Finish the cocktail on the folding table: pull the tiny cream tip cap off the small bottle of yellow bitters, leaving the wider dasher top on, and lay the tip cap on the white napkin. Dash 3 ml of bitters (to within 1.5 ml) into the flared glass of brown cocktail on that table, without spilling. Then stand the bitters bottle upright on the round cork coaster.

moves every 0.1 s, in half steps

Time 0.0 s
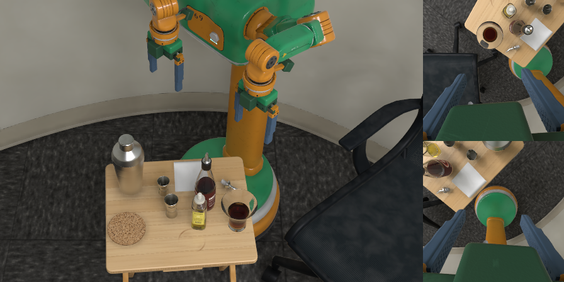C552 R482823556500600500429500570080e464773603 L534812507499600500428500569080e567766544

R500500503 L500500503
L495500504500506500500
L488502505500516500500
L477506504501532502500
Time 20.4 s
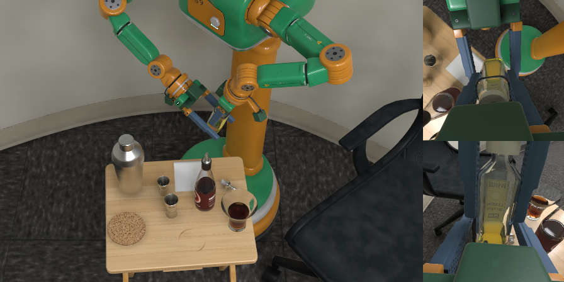C552 R521861547573546449440506420058e446808607 L516852550474593527561494579039e580784535

R500500503500502500460
R500500503500500500460
R498500501500500500461
hold
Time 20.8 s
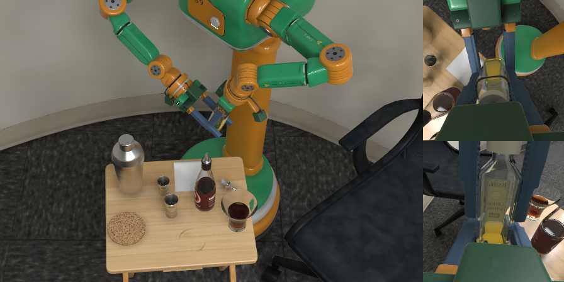C552 R521862547572546448440506421039e446808608 L515852549474593527561494579039e580784535

hold
hold
hold
hold
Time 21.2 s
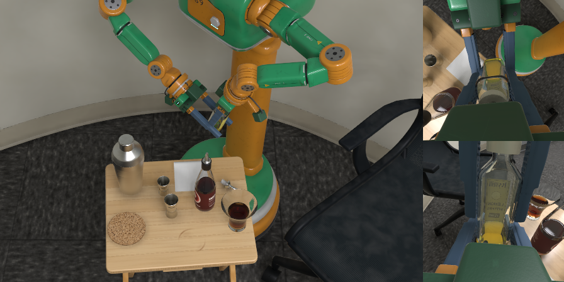C552 R520862547572546448439506421039e446808608 L515852549474593527561494579039e580784535

L501498504500500500519
hold
hold
hold
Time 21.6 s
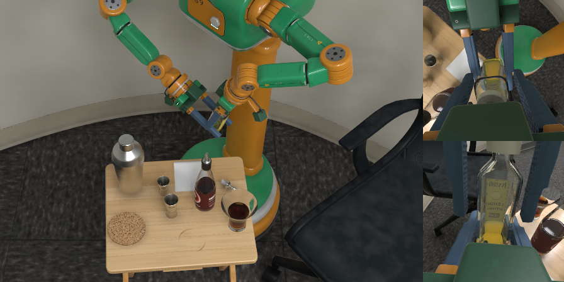C552 R520862546572546448439507421039e446808608 L516852550474593527561494579058e581784535

L504494499503496503500
L510480497506492510500
R503498503 L513464494511486519500e544644555
L522450492518478524500e528624568
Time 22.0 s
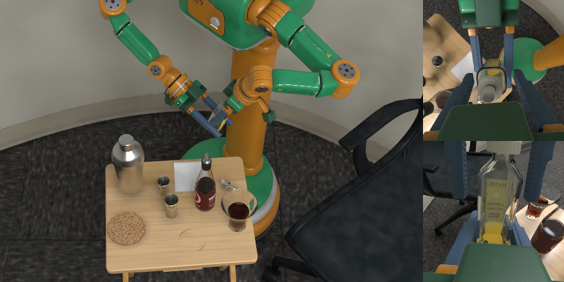C552 R521862546572546448439507421039e446808608 L518846548461587531554494584058e587804542

L529446488523472528500e519590573
L524448488526470533500e511568569
L518450490528468536500
L515452490529466538500
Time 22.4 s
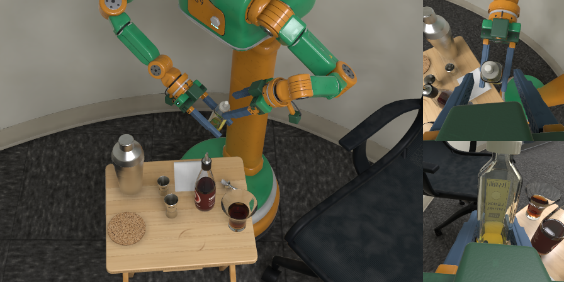C552 R521862547572546448439507421039e446808608 L523834545432565534536489593058e590820557

L512456490527468535478e504528551
L509466492520476527500e505514537
L505480496511486517500
L501490502
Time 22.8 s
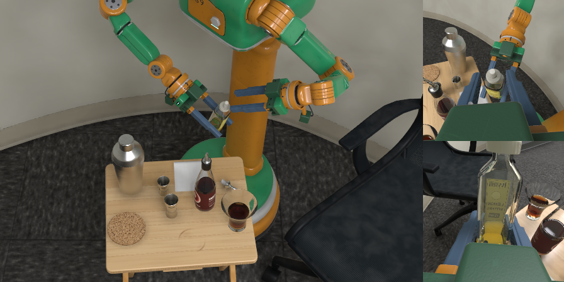C552 R521862547572546448439507421039e446808608 L525828543417548529523482596036e591825566

L500498503
L500500503
hold
hold
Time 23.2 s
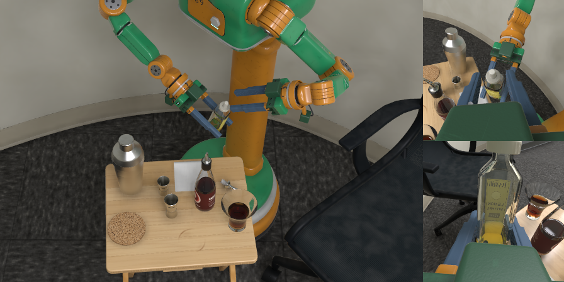C552 R521862547572546448439507421039e446808608 L525828543417548529524482595036e591825567

hold
hold
hold
L498500504
hold
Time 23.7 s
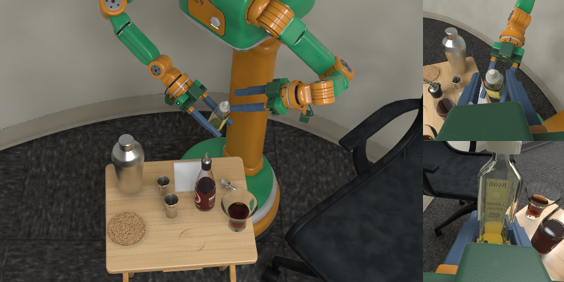C552 R521862547572546448439507421039e446808608 L525828543417548530524482595036e591825567

hold
L500498503
hold
L500500503
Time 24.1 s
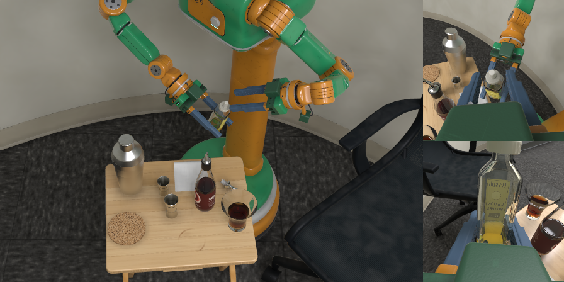C552 R521862547572546448439507421039e446808608 L525828543417548529524482595036e591825566

L494504505
L487510506
L480514507
L476516509500500500490
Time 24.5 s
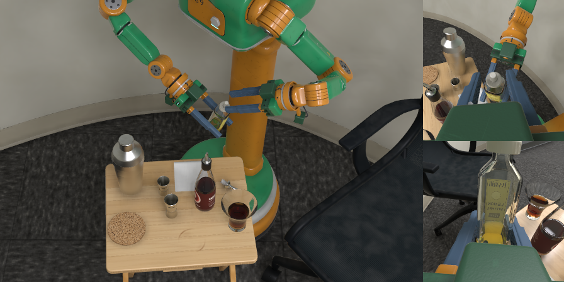C552 R521862547572546448439507421039e446808608 L521830544417548530524482595035e590826567

L481512508
L488506508
hold
L498502504
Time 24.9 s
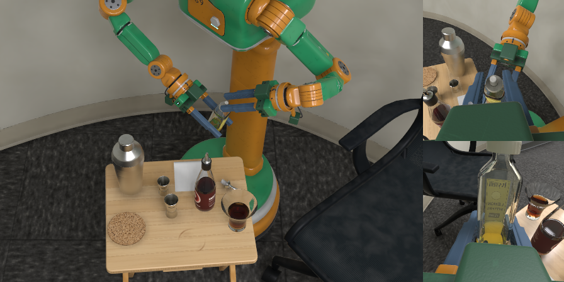C552 R521862547572546448439507421039e446808608 L519832545417548530524482595026e589827567

hold
L500500503500500500474
hold
hold
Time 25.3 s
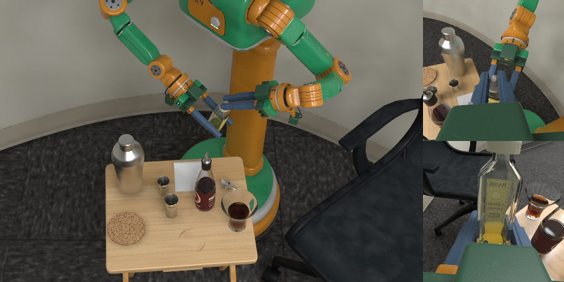C552 R521862547572546448439506421039e446808608 L519832545417548530524481595012e589827567

hold
hold
hold
L501494502
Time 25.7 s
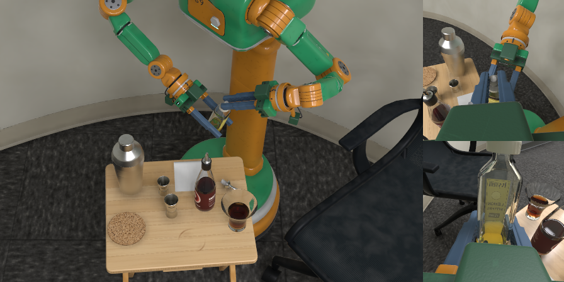C552 R521861547572546448439506421039e446808608 L519832545417548530524481595012e589827567

L503488500
L504480499
L506472498
L507472496
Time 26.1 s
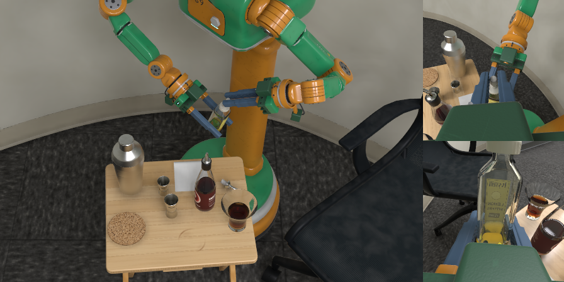C552 R521862547572546448439507421039e446808608 L520827544418548530524482595012e590826565

L505476496
L503482497
L502488499
L501492502
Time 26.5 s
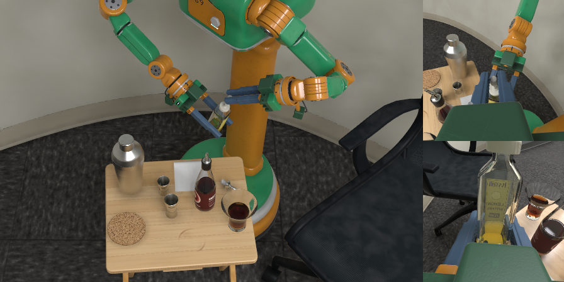C552 R521862547572546448439507421039e446808608 L521824543417548530524482595012e590824563

hold
hold
hold
L506516495499498498500
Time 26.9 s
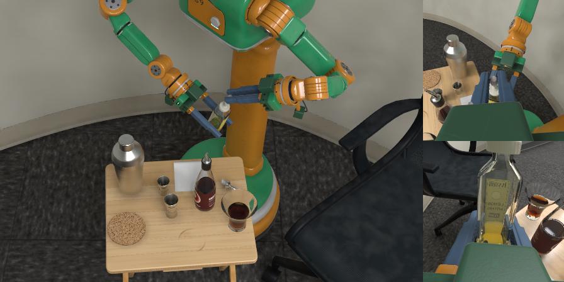C552 R521862547572546448439507421039e446808608 L521824543417548529523482595012e590824562

L514534486496496495500
L521560475489492491500
L521586466486488486500
L510604468484486484500
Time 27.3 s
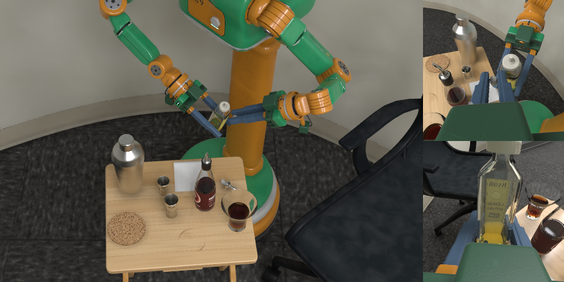C552 R521862547572546448439506421039e446808608 L525840536419554521516487598012e589827567

L497614474485486482500
L485616482485486482500
L471614488483486483500
L459608495486488486500
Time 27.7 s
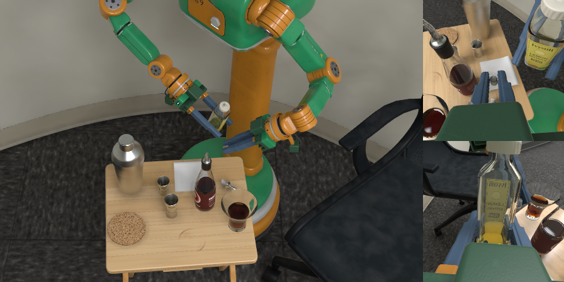C552 R521862547572546448439506421039e446808608 L520866533424565507506496600012e585833575

L450604500489490491500
L443598504494494492500
L437594509495496494500
L437584512
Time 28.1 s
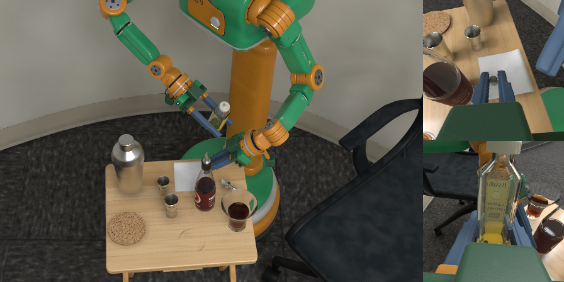C552 R521862546572546448439507421039e446808608 L506888534427568502503499600012e575840577

L439572512
L458554509
L477536507
L490520503
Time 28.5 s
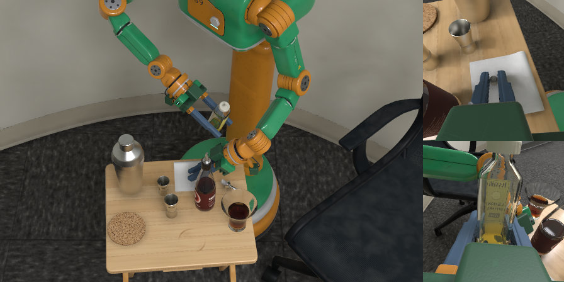C552 R521862547572546448439507421039e446808608 L498899536427569502502500600012e567843577

L498510501
L500504500
hold
hold
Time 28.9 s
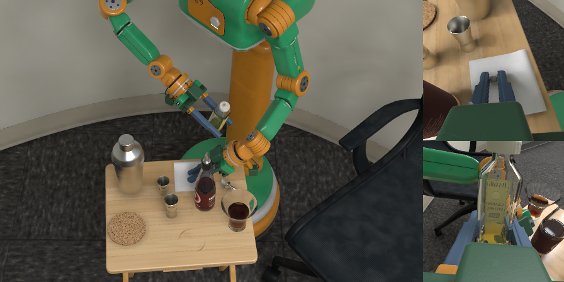C552 R521862547572546448439507421039e446808607 L498900535427569502502500600012e566843577

hold
hold
L500500503500500500518
hold
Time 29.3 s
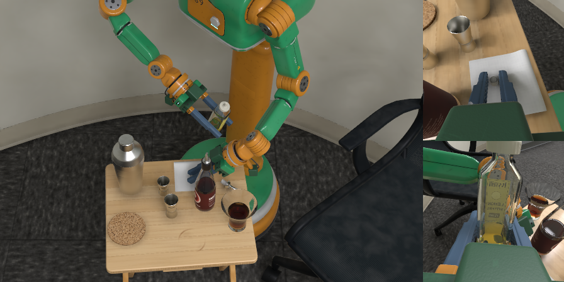C552 R521862547572546448439507421039e446808607 L498900535428569502502500600026e566843577

hold
hold
L501498502
L504494502
L507488502
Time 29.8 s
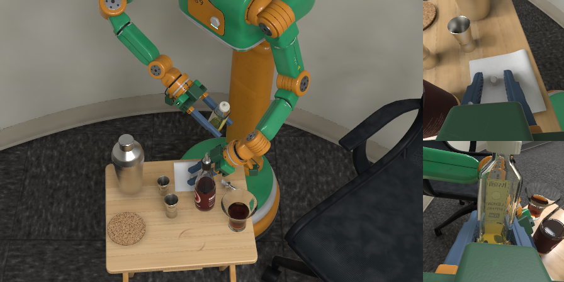C552 R521862547572546448439507421039e446808607 L499899535428569502502500600030e567843577

L515480503
L526468506500504503500
L543454511501510504500
L558442513504514505500
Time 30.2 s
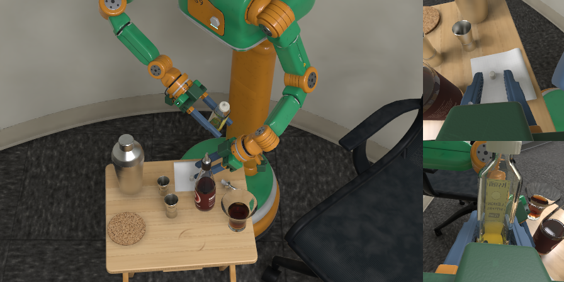C552 R521862547572546448439507421039e446808607 L503894536427568503504500600030e573841578

L565426518505518506500e550472494
L565416521505524509500
L558408522508530512500
L548402520509534514516
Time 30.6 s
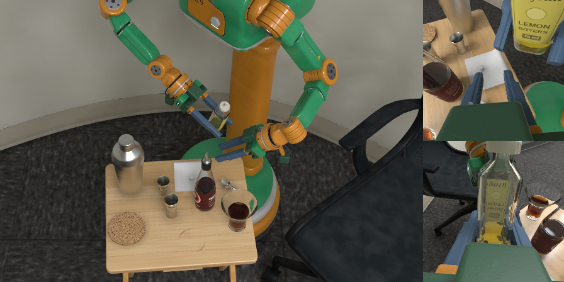C552 R521862547572546448439507421039e446808607 L519874540425563519522496598030e584834575

L535396517509538514500
L526392515510540515529
L515396511510538515500e509462430
L505406509509534514500e512448430
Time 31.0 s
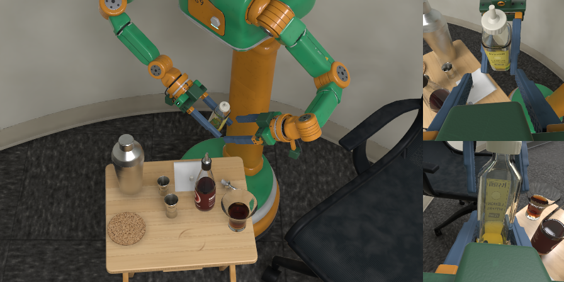C552 R521862546572546448439507421039e446808608 L525852542428554543548494587062e588826563

L500426506508528512500e509448440
L494452502505518509500e501468457
L494476502504508505500e498488479
Le498498494
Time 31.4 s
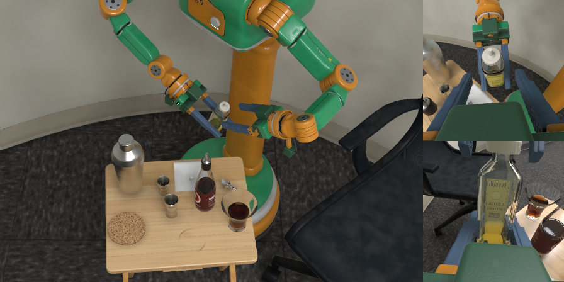C552 R521862546572546448439507421039e446808608 L524840542433549556561494579062e589818553

hold
hold
L491506511
L478514521
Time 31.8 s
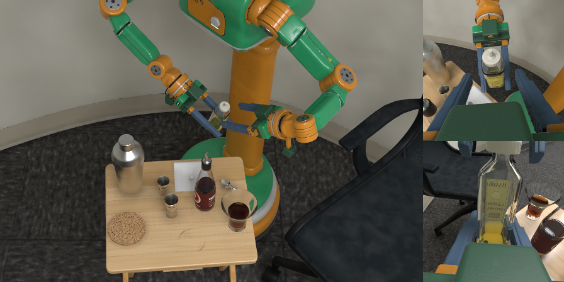C552 R521862547572546448439507421039e446808608 L524841543432548556561493579062e589819554

L468524530500500503500
L462530535
L463526534
L469522529500498500496
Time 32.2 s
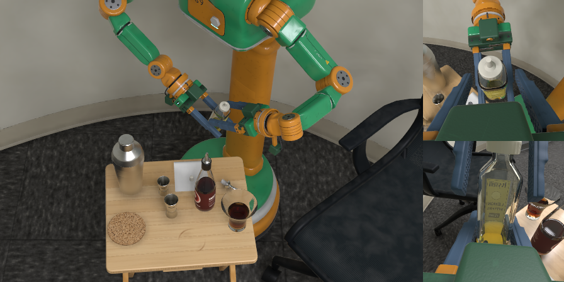C552 R521862547572546448439507421039e446808608 L517846549432547556561494579062e588823556

L478516521
L486510514
L491506508
hold
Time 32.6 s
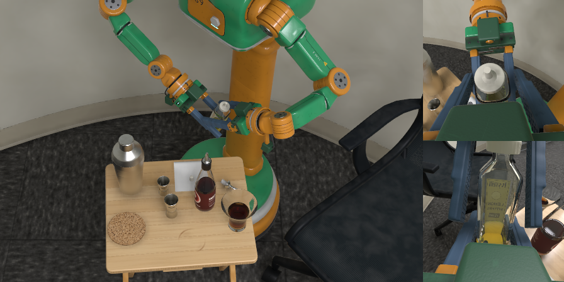C552 R521862547572546448439507421039e446808608 L512850552432547556560494579058e587825557

hold
L503498503500500500460
L501498504500500500460
L500500503498500501460
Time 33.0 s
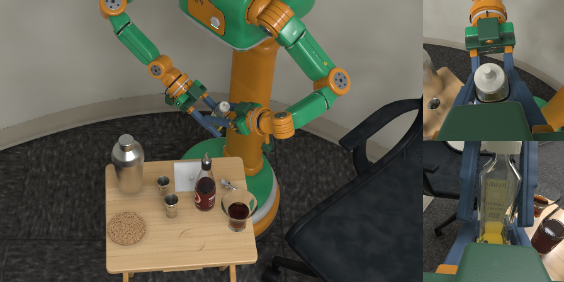C552 R521862547572546448439507421039e446808608 L512849552432547556560494579044e587825557

L500500503500502500461
hold
hold
R500498503500498500523
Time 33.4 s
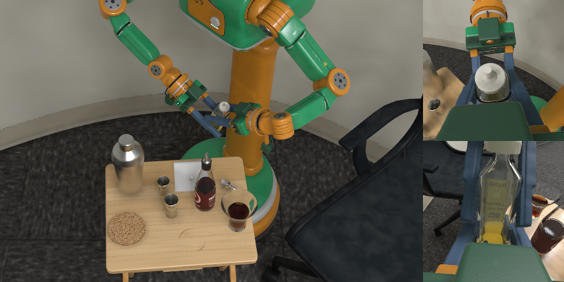C552 R520862546572546448439507421039e446808608 L512850552432547556561494579039e587825557

hold
hold
hold
hold
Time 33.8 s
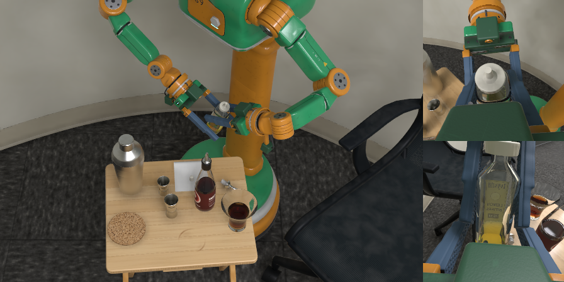C552 R520861546572546449440507421062e446807607 L512850552432547556561493579039e587825557

R501500504
R498498507
R483490514
R465478527 L501500502497498500500
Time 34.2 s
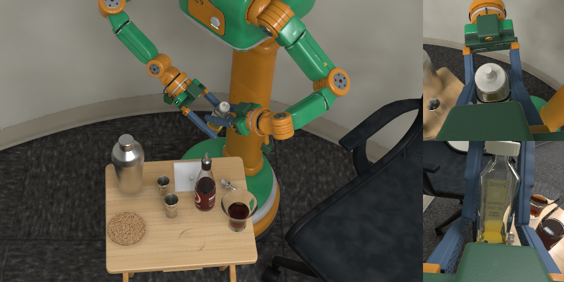C552 R519861548572546449440507421062e444806608 L512850552432547556561493579039e587825557

R445466541 L505504490490496495500
R432456552500500500500 L512506474481496490500
R427454556 L522512452469492482500
R427454553 L531518432457486474500
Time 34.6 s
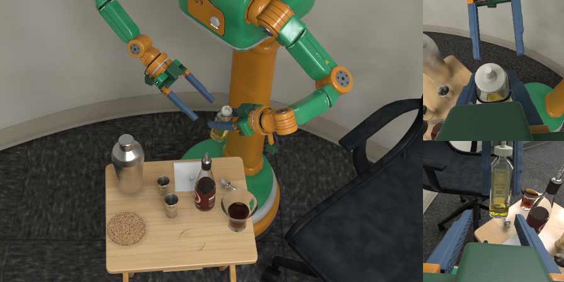C552 R505852558572546448439506421062e435793619 L515851546434560546557500582039e588822556

R444462542 L535520418449484470500
R460472534 L538518408446484470500
R479486518 L538518405444484468500
L536516407444484468500e508474488
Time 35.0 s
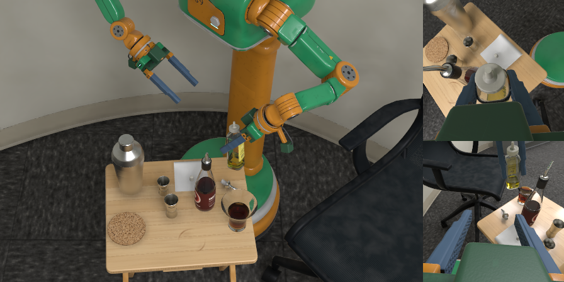C552 R495845565572546448439506421062e433782626 L523856526448585510550521584039e591817554

R500500503 L537516404444484468500
L538518405446484470500
L536518409447484471500
L536518412447484471500
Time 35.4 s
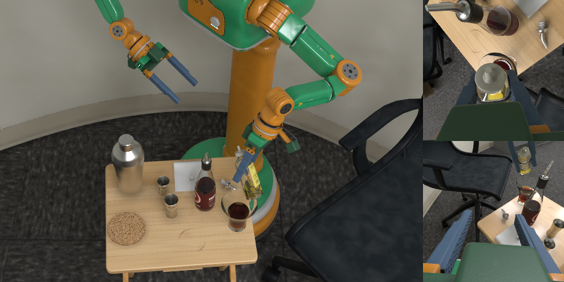C552 R495845564572546449440507421062e433782626 L531860505470591470548542577039e591813552

L534522413450484472500
L534526416451486473500
R500500503 L532532423455488475500
L528534434461488478500
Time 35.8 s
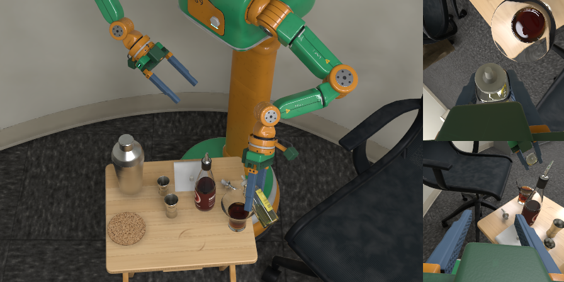C552 R495845565572546449439507421062e433782626 L539867487493578438551557565039e588813548

L519528455470492483500
L511520475481496490500
L507510489490498495500
hold
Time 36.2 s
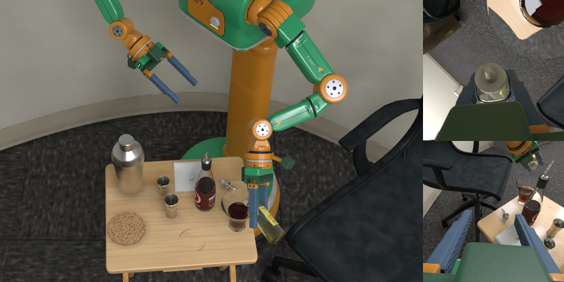C552 R495845565572546449440507421062e433782626 L542872479502567426553562558039e584820548

L500498503
hold
hold
hold
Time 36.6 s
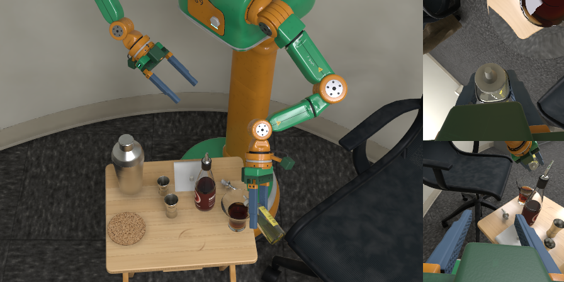C552 R495845565572546449440507421062e433782626 L542872479502567426554562558039e584820548

hold
R498502504
hold
hold
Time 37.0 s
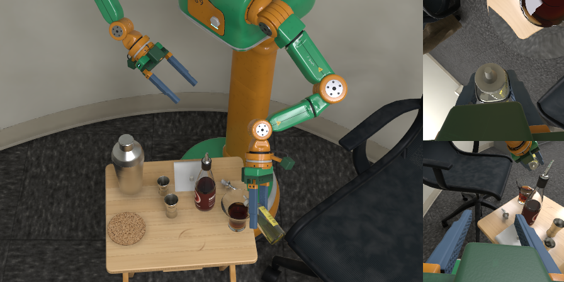C552 R495846565572546449440507421062e433782626 L542872479502567426554562558039e584820548

hold
L501492502492500491500
L504486499482500481500
L505480496471500472500
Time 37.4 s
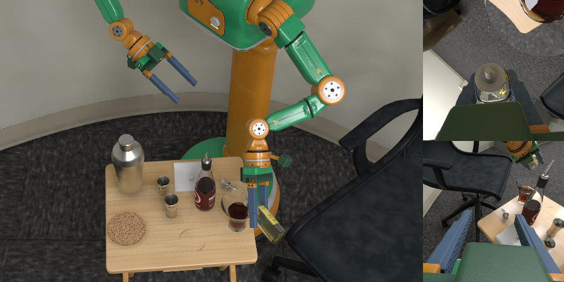C552 R495846565572546449440507421062e433782626 L542871479507562422558561554039e583822549

L503474497465500464500
L502470499462498461500
L501468502462498461500
L500466506459498461500
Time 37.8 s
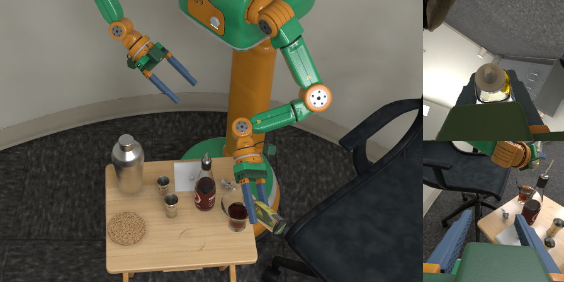C552 R495846565572546449440507421062e433782626 L543866478520538410572556540039e576830551

L495466510458498460500
L493464514458496460500
L490466516459496461500
L492472515466496469500
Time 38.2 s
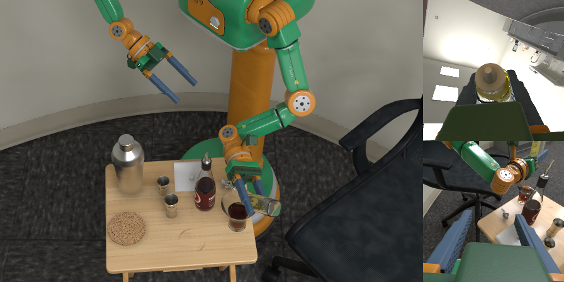C552 R495846565572546449440507421062e433782626 L542858480529496404589539525039e567836553

L492478512476498478500
L496488508488498489500
hold
L501498502500500500500
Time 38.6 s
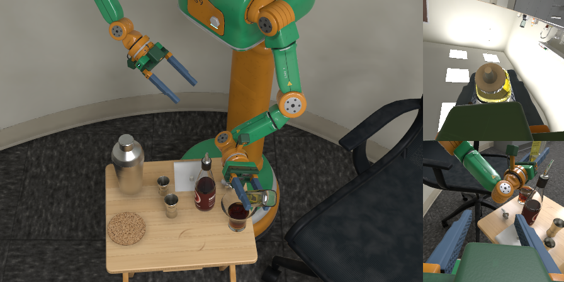C552 R495846565572546449440507421062e433782626 L540855482529482406592532523039e563838554

hold
hold
hold
hold
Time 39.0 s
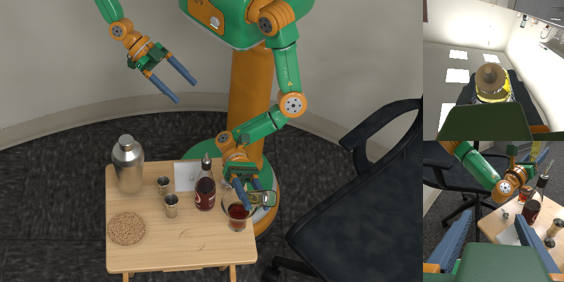C552 R495846565572546449440507421062e433782626 L540855482529483406592532523039e563838554

hold
hold
hold
hold
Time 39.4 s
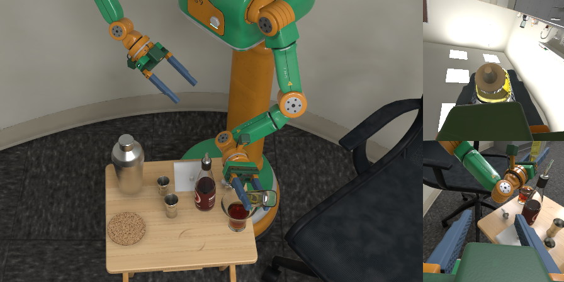C552 R495846565572546449440507421062e433782626 L540855482529483406592532523039e563838554

hold
hold
hold
hold
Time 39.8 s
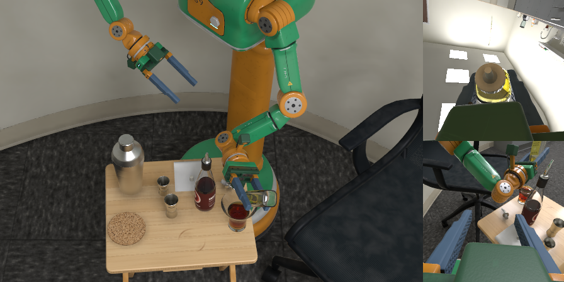C552 R495846565572546449440507421062e433782626 L540855482529483406592532523039e563838554

hold
hold
hold
hold
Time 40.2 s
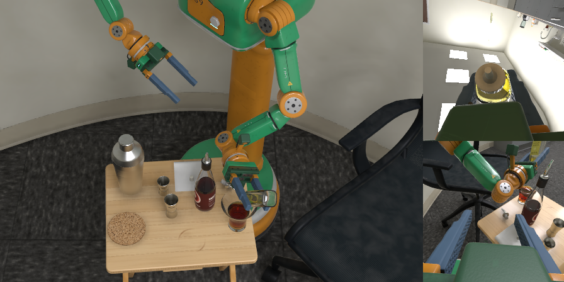C552 R495846565572546449440507421062e433782626 L540855482529483406592532523039e563838554

hold
hold
hold
hold
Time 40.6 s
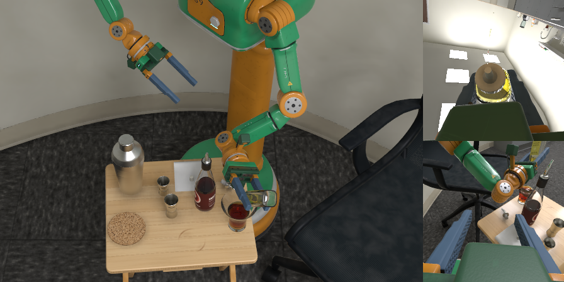C552 R495846565572546449440507421062e433782626 L540855482529483406592532523039e563838554

hold
hold
hold
hold
